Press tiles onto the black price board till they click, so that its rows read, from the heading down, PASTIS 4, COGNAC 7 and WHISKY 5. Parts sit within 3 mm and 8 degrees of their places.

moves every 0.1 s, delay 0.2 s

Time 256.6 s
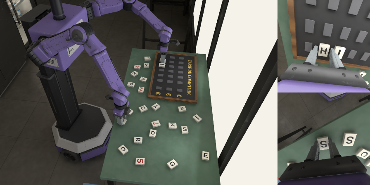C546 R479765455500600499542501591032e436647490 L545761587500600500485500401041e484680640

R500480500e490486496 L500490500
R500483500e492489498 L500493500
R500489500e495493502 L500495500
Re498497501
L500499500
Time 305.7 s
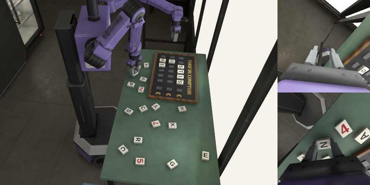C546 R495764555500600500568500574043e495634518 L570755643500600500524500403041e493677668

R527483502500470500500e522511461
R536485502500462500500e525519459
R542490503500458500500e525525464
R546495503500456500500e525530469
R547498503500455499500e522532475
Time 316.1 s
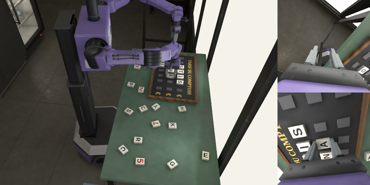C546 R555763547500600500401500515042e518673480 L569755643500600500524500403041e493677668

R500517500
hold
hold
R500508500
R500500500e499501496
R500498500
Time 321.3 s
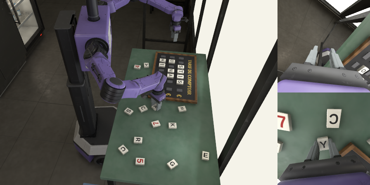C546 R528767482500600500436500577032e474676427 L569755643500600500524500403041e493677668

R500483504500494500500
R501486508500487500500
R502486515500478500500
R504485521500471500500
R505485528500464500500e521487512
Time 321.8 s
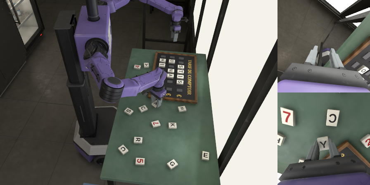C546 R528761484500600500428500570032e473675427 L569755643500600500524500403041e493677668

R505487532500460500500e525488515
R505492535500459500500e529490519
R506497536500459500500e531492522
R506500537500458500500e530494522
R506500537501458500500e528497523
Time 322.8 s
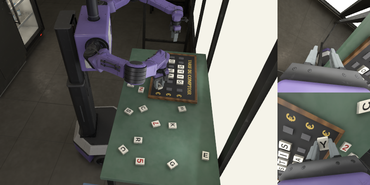C546 R533755515500600500414499449032e498667445 L569755643500600500524500403041e493677668

R505506536501459500500e521510527
R505509531501462499500e518513524
R504510526501467499500
R503510519501475499500
R502508513500482500500
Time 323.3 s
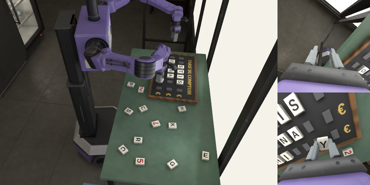C546 R536758531500600500464500407032e509671458 L570755643500600500524500403041e493677668

R501504506500490500500
hold
R500500500
hold
hold
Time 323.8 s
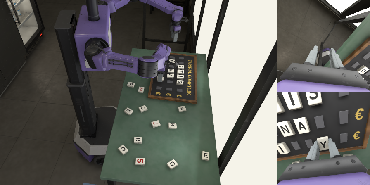C546 R537760536500600500485500401032e512674462 L569755643500600500524500403041e493677668

R500503500
R500506500
R500508500
R500508500
R500509500
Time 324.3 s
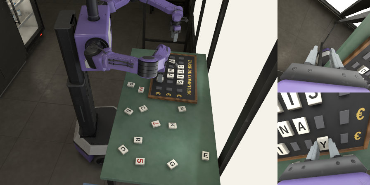C546 R537762536500600500484500401032e512674463 L569755643500600500524500403041e493677668

R500510500500500499500
R500513499
R500517499
R500517499
Re501511500
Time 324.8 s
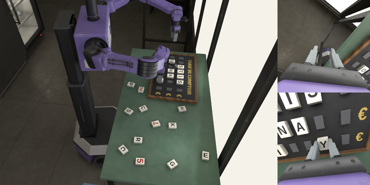C546 R537764536501600500484500401032e512675463 L569755643501600500524500403041e493677668

hold
hold
hold
R500508500
R500500500
R500498500
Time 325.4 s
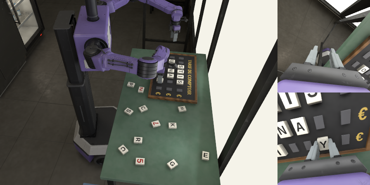C546 R537764536501600500484500401032e512676463 L569755643501600500524500403041e493677668

hold
R500497500
hold
hold
R500497500500500501510
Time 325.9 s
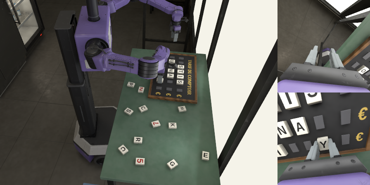C546 R537764536501600500484500401032e512675463 L569755643500600500524500403041e492677668

R500497500500500501509
hold
hold
R500500500
R499493500
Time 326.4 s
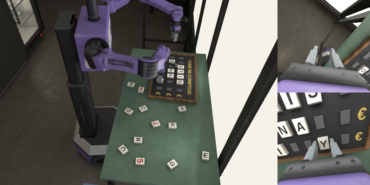C546 R537763536500600500484500401041e512675463 L569755643500600500524500403041e492677668

R499485499
R496483492500501500500
R493487484500503500500e490494483
R488491472500505500500e483497471
R484492462500506500507e476498464
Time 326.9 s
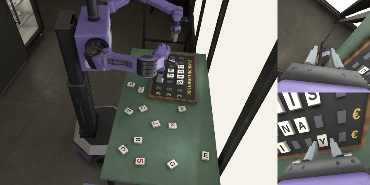C546 R536758535500600500484500401041e511672461 L569755643500600500524500403041e493677668

R480495453500507500500e468498458
R478497448500508500500e461504455
R477499446500509501500e454508453
R476500444499509501500e447513454
R477500444499509501500
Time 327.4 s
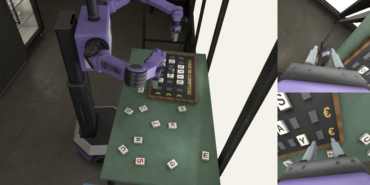C546 R528755515501600500473501404048e498671444 L569755643500600500524500403041e493677668

R476501445499509501500
R476501445499509500500
R476501445499509500500
R476501444499508500500
R476501444499509501500
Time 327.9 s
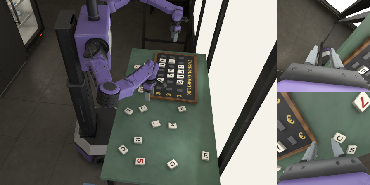C546 R516755489501600500459501409048e469680425 L570755643500600500524500403041e493677668

R476501444499509501500
R476500444499509501500
R476500444499509501500
R476500443499509501500
R476501443499509501500
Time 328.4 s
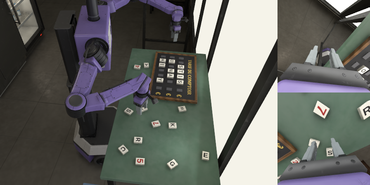C546 R505755463501600501446501416048e433697424 L569755643500600500524500403041e493677668

R477501443499509500500
R476501443499509500500
R476500443499509500500
R476501444499508501500
R477503445500508501500e486507512
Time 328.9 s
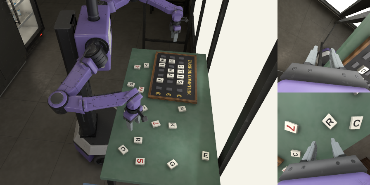C546 R494755437501600500434501424048e411704434 L569755643500600500524500403041e493677668

R479507450500508501500e491509510
R482511457499507500500e495510508
R487512468499506500500
R491511479499504500500e499500501
R496506489
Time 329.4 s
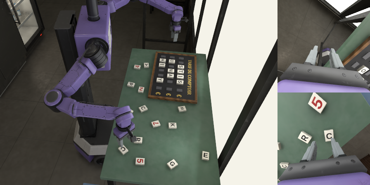C546 R484758414500600500426501433048e405707440 L569755643500600500524500403041e493677668

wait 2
R500500500
hold
R500501500
R500508501e499496499
R500516501e499493498
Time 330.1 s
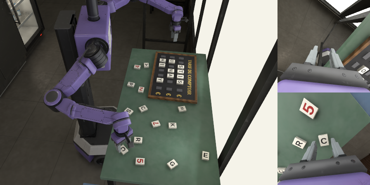C546 R483760410500600500424500435048e404707440 L569755643500600500524500403041e493677668

R499518500e500492497
R500515500e500495498
R499508500e500497499
Re499498500
R500500500
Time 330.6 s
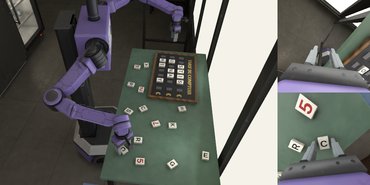C546 R482766410500600500424500435048e404705439 L569755643500600500524500403041e493677668

hold
hold
R500500500500500500460
R500500500500500500460
R500500500500500500460
R500500500500500500490
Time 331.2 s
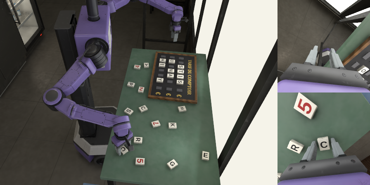C546 R483767410500600500424500435042e404704439 L569755643500600500524500403041e493677668

R500495500500500500490 L497500496500502500517
R500488500500500500490 L493500490500505500500
R501482503500499500500 L487500481500510500500
R504481509500498500500 L480500472499515501500
R510481519500496500500 L475500464499519501500
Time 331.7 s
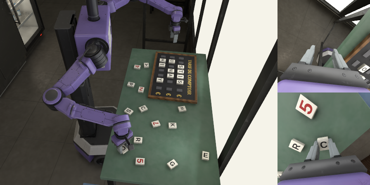C546 R483764410500600500424500435032e404704439 L568755641500600500520500402058e492677669

R516480529500495500500 L471500459500522500500
R522483539500493500500e511492490 L469500456500524500500
R527490547501492501500e517495486 L468500454500524500500
R530496552501491500500 L469500454500524500500
R531499554501491500500 L469500454500525501500
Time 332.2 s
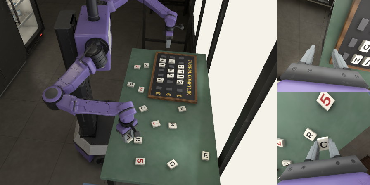C546 R489756422500600499429500429032e405699436 L555755623500600500487500401058e490675670

R530500555501491500500 L468500454499525501500
R530500555501492500500 L468500454499524501500
R531500555500492500500 L468500455499524500500
R531500555500491499500 L469500455500524500500
R531500554500491499500 L469500454500524500500
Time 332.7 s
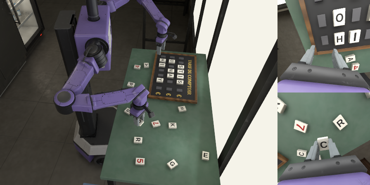C546 R504755448499600500440499420032e421695427 L540755601500600500449500414058e494672666

R531500554501491499500 L469500454500524501500
R531499555501492500500 L468500455499524501500
R531499555501492500500 L468500455499524501500
R532499555501491499500 L468500455499525500500
R532500555501491499500 L468500454500525500500
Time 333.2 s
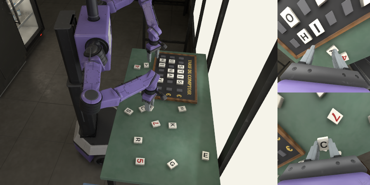C546 R518755473499600499452499412032e451688422 L525755579500600500419500441058e501670656

R532500555501491499500 L468500454500524500500
R531499555501491499500 L468500454499524500500
R532499555501491499500 L468500455499524500500
R532499555501492499500e553491542 L468500455499524500500
R532500556501492499500e549496546 L468501455500524501500
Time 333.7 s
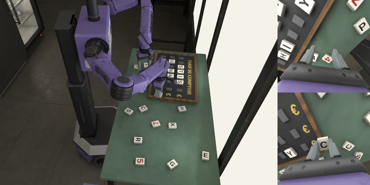C546 R533755499500600499466499406032e484678432 L510755558500600500403500477058e509670638

R532500555501491499500e543500547 L469501454500524501500
R530503552501492499500e536503545 L470504457499523500500
R527508546501493499500e530508543 L474509462499521500500
R522511537501494499500 L479512471499517500500
R516511526501495499500 L486511479499512500500
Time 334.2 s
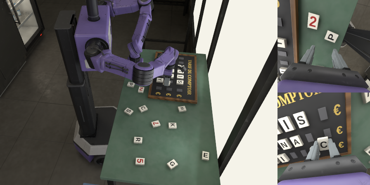C546 R547756524499600499479499402032e506676453 L495756537500600500401500516058e513671615

R510508515 L492508487499507500500
R505504507
R503501502 L499501498500501500500
L500500500
hold
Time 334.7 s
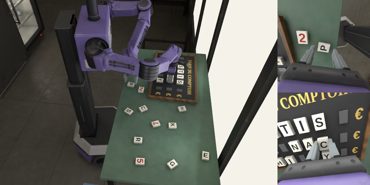C546 R553760534500600500484500401032e513679464 L490760529500600500405500531058e512673604

hold
R500503499499499500500
R500506499
R500508500
R500508500
R500508500
R500510499
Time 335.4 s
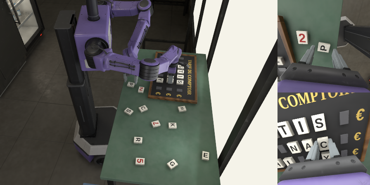C546 R553762533500600499485499401032e514680465 L490760529500600500405500531058e512673604

R500513499
R500516499500500500500
R500517499
hold
hold
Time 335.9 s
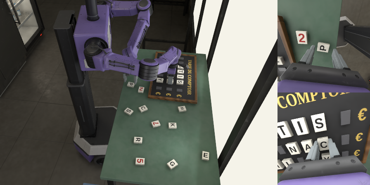C546 R553763534501600500485500401032e514680465 L489760529500600500405500531058e512673604

R500507499 L503509500
R500500499e499500498 L503517500
R500498500e499500498 L502519500
R500497500e500500500 L500514500
L499507500
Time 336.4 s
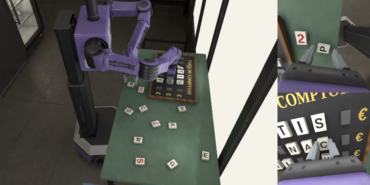C546 R553764534501600500485500401032e514680465 L489763529500600500405500531058e512675603

hold
hold
hold
R500497500500500500510 L500500500500499500460
R500497500500500500509 L500500500500499500460
L500500500500500500460
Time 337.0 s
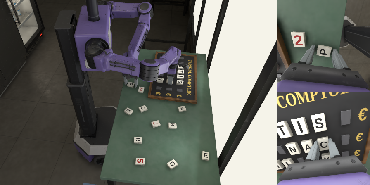C546 R553764534501600500485500401032e513680465 L490767529500600500405500531058e512677602

L499500500500500500490
R500497500 L500496500500500500490
R500488500500500501500 L500488500500500500490
R499483495500501501500 L502482502
R498485487500502501500 L506483505
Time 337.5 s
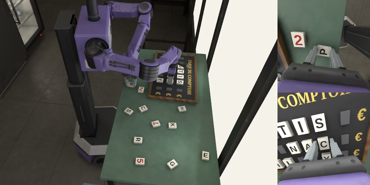C546 R553762534501600500485500401041e513680464 L490766529500600500405500531042e512677602

R498489475500504500500 L513484510500499500500
R498491463500506500500e483497470 L520483515
R498493452500508500517e477499463 L527483520500498500500
R497496444500510500500e472501460 L533488525
R496498440499510500500e468501460 L537493528500498500500
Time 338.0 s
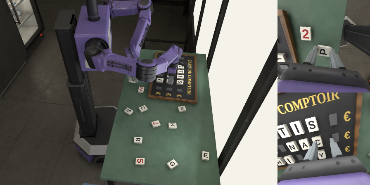C546 R552756525500600500480500402041e509676457 L494759532500600500405500530042e512672608

R495500438499510501500e466502463 L539497529500498500500
R496501438499510501500e466504467 L539499529500498500500
R496500438500510500500e465506470 L539501530501498500500
R496500437500510500500e464506472 L539500530501498499500e496499526
R495500437500511500500e465507477 L539500530500498499500
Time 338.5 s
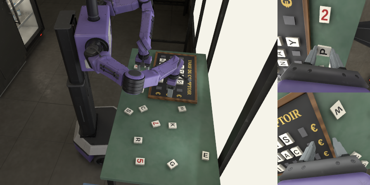C546 R551755497500600500465500406058e494677439 L511755545500600499404500527042e512669624

R496500438499511500500e466509480 L539500530500498500500
R496500438499510500500 L540500530500498500500
R496500438499510500500 L540501530
R496500437500510501500 L539500529500498500500
R496500438500510501500 L539500529
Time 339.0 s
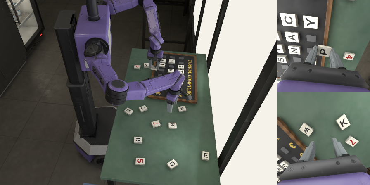C546 R549755468501600500449500414058e477681428 L530755559500600499403500524042e510669635

R497500438500510500500 L539500529500498500500
R496500438499510500500 L539500529501498499500
R496500438499511500500 L539500530501498499500
R496500438499511500500 L539500530500498499500
R496500438499510500500 L539500530500498500500
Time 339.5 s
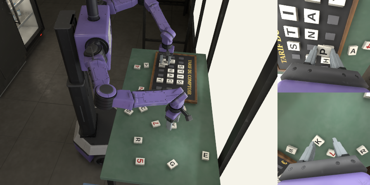C546 R547755438500600501436500423058e465683424 L549755573499600499402500521042e509670641

R496500437499510500500 L539501529500498500500
R497500438500510500500 L539502529500498500500
R497504442500510500500 L537505527500498499500
R497509448499509500500 L532510524
R498512459499507500500 L526512519
